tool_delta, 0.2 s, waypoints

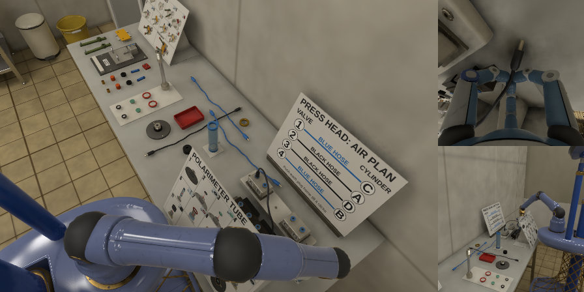R 209 957 228, -29 93 21, -48 5 -88, 3, tips 0 -10 132, 8 6 133, -7 4 132. Base. Camera 982, 0 81 59, 100 0 0

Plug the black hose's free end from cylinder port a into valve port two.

R502500502500499500527t500487500i512505500m487507501 B500499500
